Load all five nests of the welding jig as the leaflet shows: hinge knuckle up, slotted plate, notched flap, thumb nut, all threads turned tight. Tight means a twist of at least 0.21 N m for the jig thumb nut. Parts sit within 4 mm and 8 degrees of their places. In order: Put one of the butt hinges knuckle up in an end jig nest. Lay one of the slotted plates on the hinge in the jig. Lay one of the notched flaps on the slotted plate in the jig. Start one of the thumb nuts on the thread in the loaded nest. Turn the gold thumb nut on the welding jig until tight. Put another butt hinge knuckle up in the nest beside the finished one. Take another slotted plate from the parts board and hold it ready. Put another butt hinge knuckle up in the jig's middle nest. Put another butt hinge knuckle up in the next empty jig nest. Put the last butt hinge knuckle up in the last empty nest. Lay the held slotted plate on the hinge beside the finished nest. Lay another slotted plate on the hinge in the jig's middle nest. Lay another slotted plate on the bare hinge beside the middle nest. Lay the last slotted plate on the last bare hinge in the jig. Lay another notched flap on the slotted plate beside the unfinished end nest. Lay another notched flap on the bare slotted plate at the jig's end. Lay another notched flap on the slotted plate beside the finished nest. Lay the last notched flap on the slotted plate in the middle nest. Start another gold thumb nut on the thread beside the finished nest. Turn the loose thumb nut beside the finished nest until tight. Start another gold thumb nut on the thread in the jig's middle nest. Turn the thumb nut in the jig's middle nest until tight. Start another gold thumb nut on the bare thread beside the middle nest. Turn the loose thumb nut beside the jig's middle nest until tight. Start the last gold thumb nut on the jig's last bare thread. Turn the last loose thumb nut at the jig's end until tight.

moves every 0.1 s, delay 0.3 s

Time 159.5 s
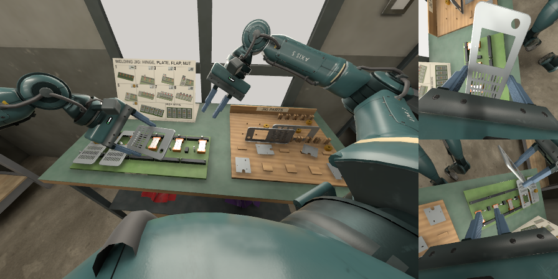C546 R506567341452585478413457524027e598542319 L451580325546586522478535409085e382534253 E475546

R561515515495524486500 L483520516480455506500
R561515515495525486500 L483520517482455507500e522491522
R561515515496525487500 L483520516484454508500e523492521
R560515515497525487500 L482519516486453509500e524494520
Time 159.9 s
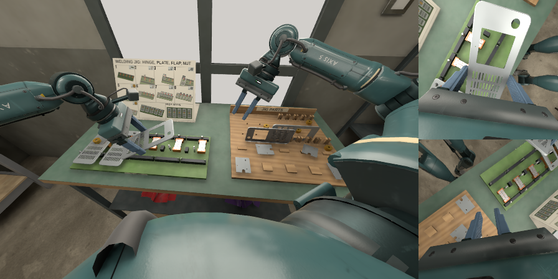C546 R532574347464592484421479557027e609541308 L444589332529595514537502407085e389530262 E475546

R560515515498526487500 L483520515489453510500
R560514515499526488500 L484520515491453511500
R560514515500526488500 L488521511494463509500
R560514515501527489500 L493521507498482505500
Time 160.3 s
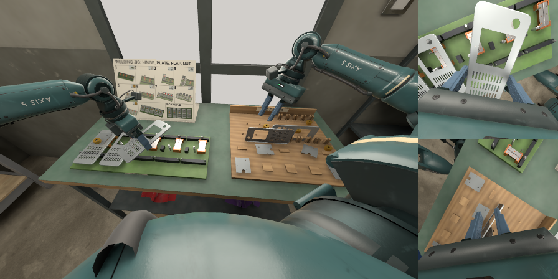C546 R557580352476597489445496583027e615541299 L437598339511599505587492452085e399529271 E475546

R560514515502527489500 L497517502
R560514515503526490500 L499508501500500500500
R550516512503521492500
R531518508502514495500 L500500500
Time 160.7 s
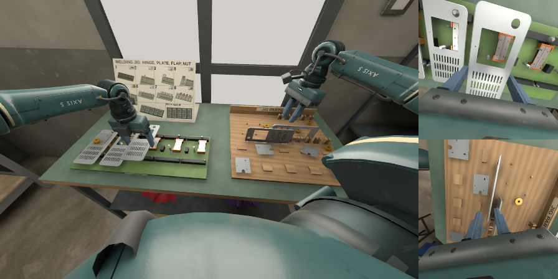C546 R583586358490599496481502598027e619540293 L432607343500600500600500492085e405532275 E475546

R514515504501507497500
R504508501
hold
hold
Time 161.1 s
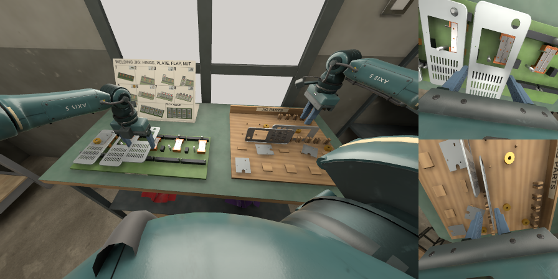C546 R600593362499600500508500600027e620539291 L432608343500600500600500492085e405533276 E475546

hold
hold
hold
R499500500
hold
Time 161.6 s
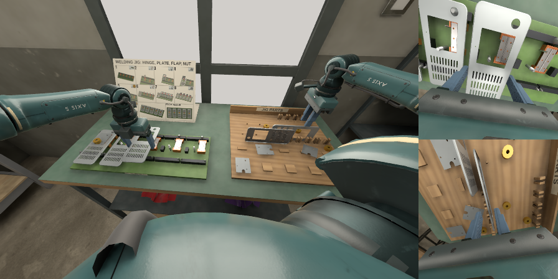C546 R601594362500600500508500600027e620539290 L432608343500600500600500491085e405533276 E475546

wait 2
L501509500
L501517499
L501518499
L500511500
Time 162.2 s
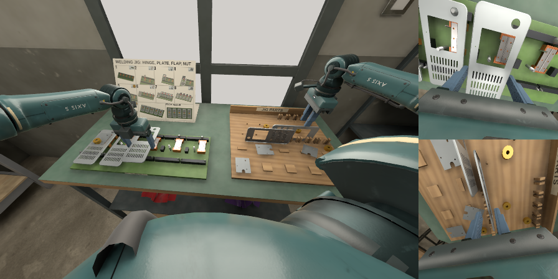C546 R601594362500600500508500600027e620539291 L432609343500600500600500492085e405533276 E475546

L500508500
L500506500
L500504500
L500503500
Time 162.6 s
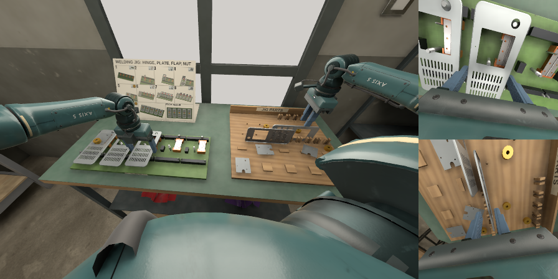C546 R601594362500600500508500600027e620539290 L432615343500600500600500492085e406537276 E475546

hold
L500501500501500500510
L500500500500500500509
hold
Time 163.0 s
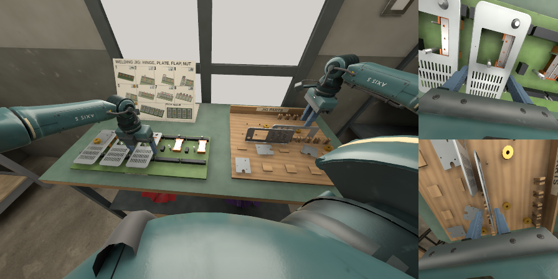C546 R601594362500600500508500600027e620539290 L432616343500600500600500492085e406537276 E475546

hold
L500499499
L500492499
L500484500
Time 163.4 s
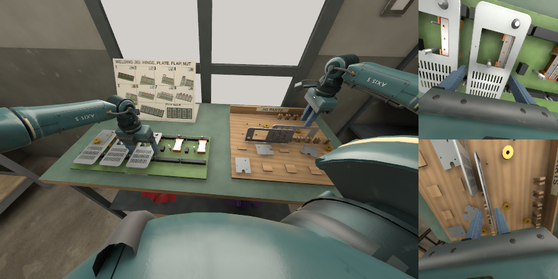C546 R601594362500600500508500600027e620539290 L432616343500600500600500492094e406537276 E475546

L500479501
L500480500
L500488500
L500495500
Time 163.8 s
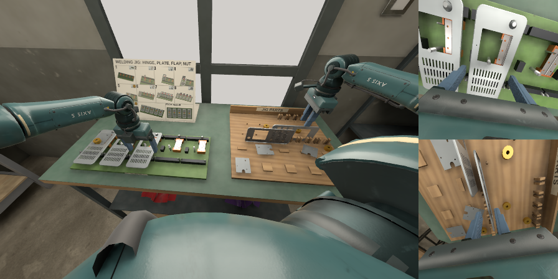C546 R601594362500600500508500600027e620539290 L432611343500600500600500491094e405534276 E475546

hold
hold
R500508500
R499516501
R499520501
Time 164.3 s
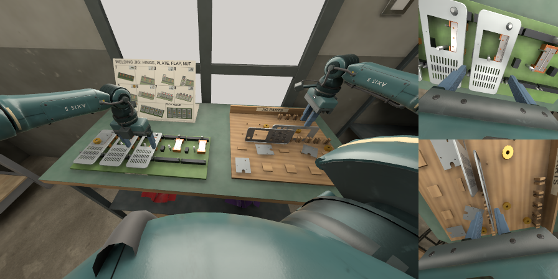C546 R601594362500600500508500600027e620539290 L432608343500600500600500491094e405533275 E475546

R499520500
R500515500
R500510500
R500505500
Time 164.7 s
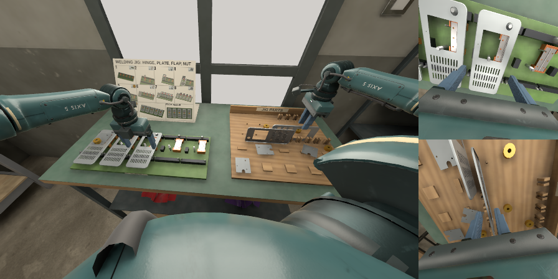C546 R600600363500600500508500600027e620540291 L432608343500600500600500491094e405533275 E475546

R500503500
R500502500
hold
hold
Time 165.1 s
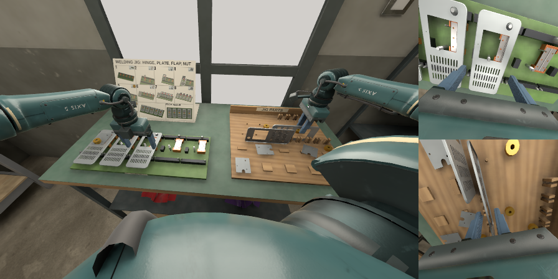C546 R601604363500600500508500600027e619540291 L432608343500600500600500491094e405533275 E475546

R499499500499500500473
hold
R500500500
hold
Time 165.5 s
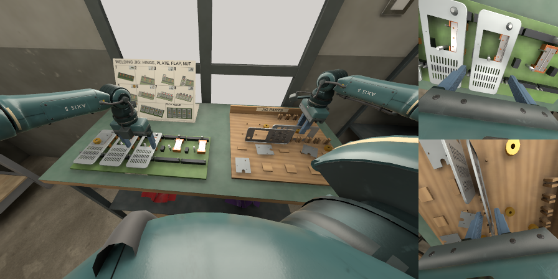C546 R601605363500600500508500600027e619540292 L432608343500600500600500491094e405533275 E475546

hold
hold
hold
hold
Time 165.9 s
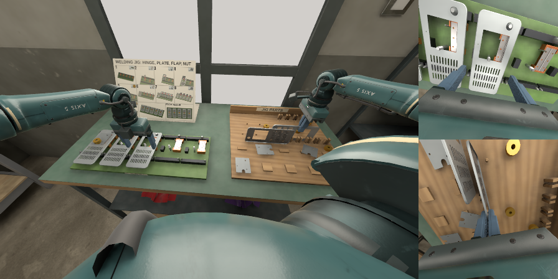C546 R600605363500600499508501600003e619540292 L432608343500600500600500491094e405533275 E475546

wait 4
R501488500 L502492495502513497512
R501474500 L505483489505526493500
R500459500501500500500 L507474484508537491500
R498453499500501500500 L509470481510544490500
R489454495499503501500 L510467480513548491500
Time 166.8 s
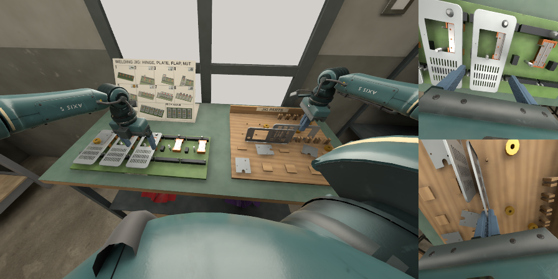C546 R601600362500600499508501600003e619540291 L433604340505600503596496474106e400531272 E475546

R476460490498506503500 L510467479515548491500e472496470
R460474484497509506500 L509467479517547493500
R448487479495511508500 L509467480519546494500
R443495477494512509500 L509467480521546495500
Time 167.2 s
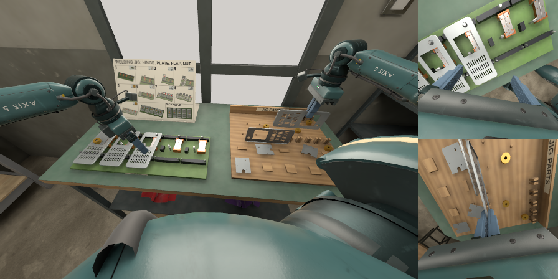C546 R596581360498600499513502599003e619539291 L437591332523597512559496419106e388529260 E475546

R442495477494513509500 L509467479523545495500
R441495476494513508500 L510466479526544496500
R441495476493513508500 L510466480528542498500
R442495476493513509500 L509467480530541499500e487507474
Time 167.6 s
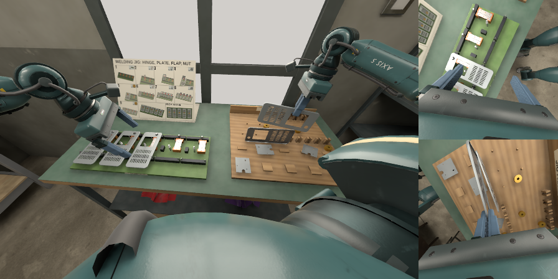C546 R573577352486599493529511595003e618539293 L441577324541589520498523403106e379531248 E475546

R442495476492512509500 L510470481531539499500
R442494476492512508500 L514478485530534500500
R441494477491512508500 L518488491526528501500
R442494477491512508500 L518500498516517500500
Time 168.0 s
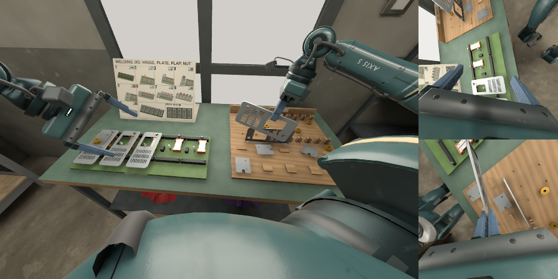C546 R549575342474596488544523587003e615541299 L445563315557578527449559438106e373534238 E475546

R442495477491512507500 L516508502
R442494477491512507500 L510508503501501500500
R442493477490512507500 L504504501
R442493477490511507500
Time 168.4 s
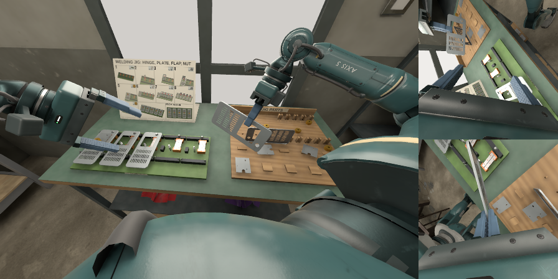C546 R525573333462591482555538574003e609543308 L452562313564570530436571470106e373539237 E475546

R442493477490511507500
R443493477489511507500e473485522
R443493476489511507500e470480521
R443493477489511506500e465488522
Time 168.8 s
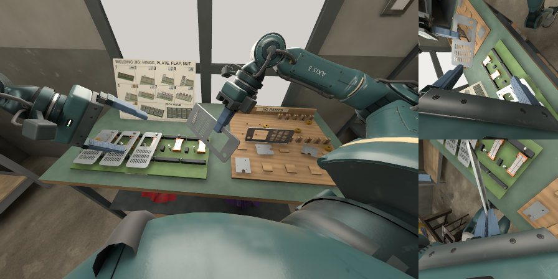C546 R501570323451584477562552559003e597547320 L453563313564571530436571470106e373539238 E475546

R444494478488510506500
R452493482490508505500
R462495485492506504500
R478497492495504503500
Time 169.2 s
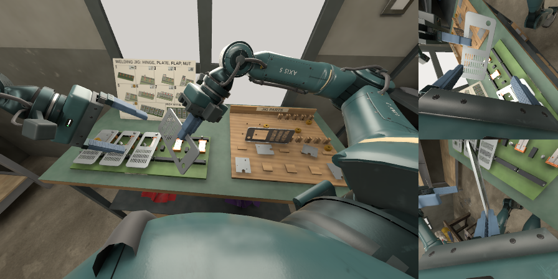C546 R477567314440575472564566539003e582541329 L453562313564571530436571470106e373539238 E475546

R492499498
hold
hold
hold
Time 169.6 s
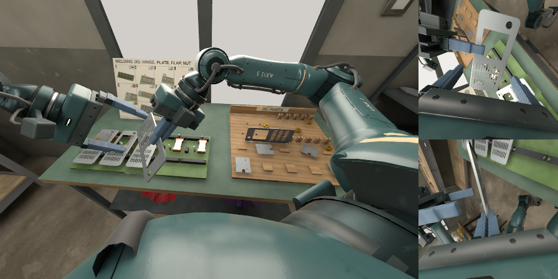C546 R466566310436571470564571530003e574542332 L453562313564571530436571470106e373539238 E475546

hold
hold
R500499501
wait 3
L507507503499500500500
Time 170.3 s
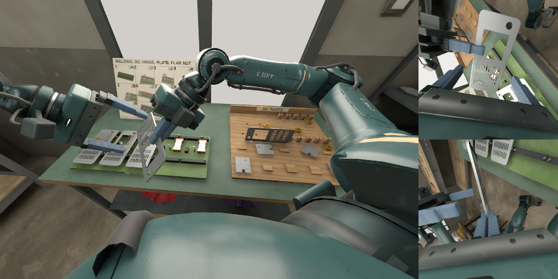C546 R466566310436570470564571530003e574542332 L453562313564571530436571470106e373539238 E475546

L514515505e505501512
L515516506e506500513
L511512504
L507509503
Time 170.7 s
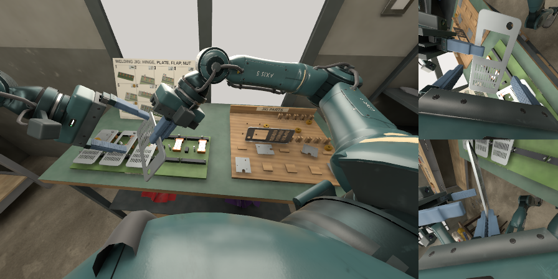C546 R466566310436571470564571530003e574542332 L456566315564571529436571469106e374540240 E475546

L504505502
L502503501
hold
R500500500 L501500500
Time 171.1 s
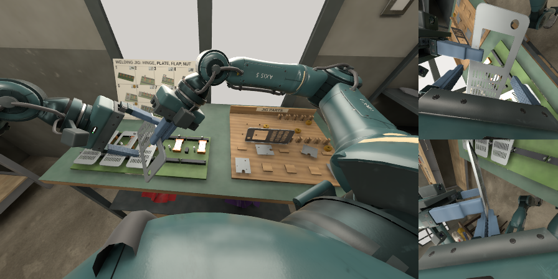C546 R466567310436571470564571530003e574542332 L459570316564571529436571470106e375541243 E475546

L501500500500500501468
hold
L500500500
hold
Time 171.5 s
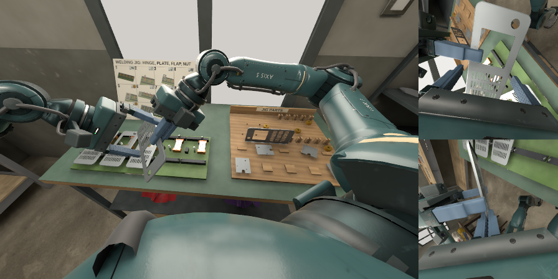C546 R466567310436571470564571530003e574542332 L460570316564571530436570470101e375541243 E475546

hold
hold
hold
hold
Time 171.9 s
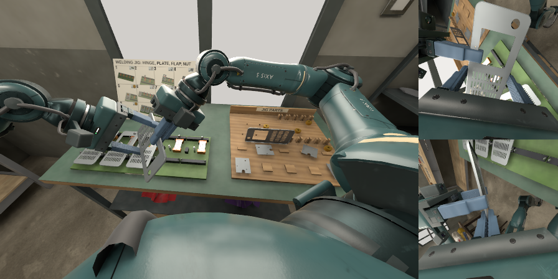C546 R466566310436570470564571530003e574542332 L460570316563572529435570470085e376540243 E475546

R500500500500500500521
hold
hold
hold
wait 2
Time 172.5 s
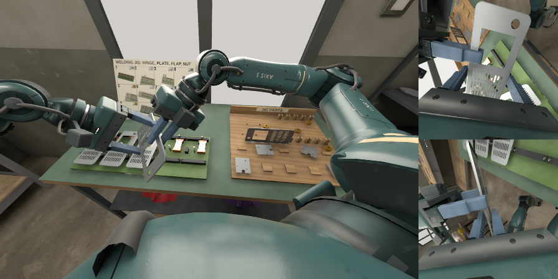C546 R466566310436570470564571530024e574542332 L460570316563571530435570470085e376540243 E475546

R504496502
R512488505
R522483511499502498503
R533485517496507494500
R542495522492514488500 L500503502495495499500
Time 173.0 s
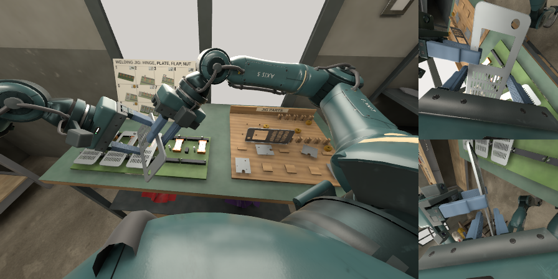C546 R468564311436570470564571530024e576541331 L460570316563571530435570469085e376540243 E475546

R549509526487522481500 L500508506487487499500
R553519529485528478500 L500513510478477500500
R554523530486531477500 L500518513472469500500
R555523529488533478500 L500520515470464500500
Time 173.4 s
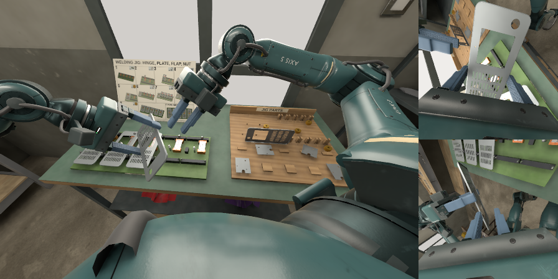C546 R485562319442577474578562509027e588539326 L460572317562573529439568458085e376540245 E475546

R555523529489534478500 L499521516471461501500e518482524
R554522530490534479500 L499521516472459502500
R554521530492535480500 L499520515474458503500
R555521530494536481500e516497483 L500520515476457504500
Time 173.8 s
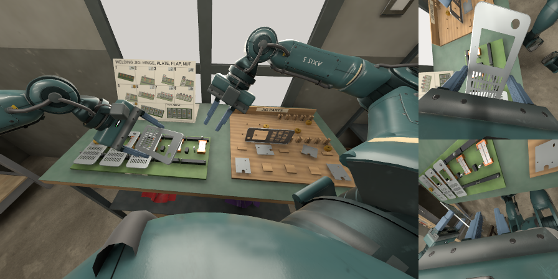C546 R508571331457588482585533460027e600538317 L460580323548585522472539412085e383534255 E475546

R555521529496537482500 L500520515478456505500
R555521529497537483500 L499520515480455506500
R555522530499537484500 L499520515482455507500
R554520530501537485500 L499520515484454508500
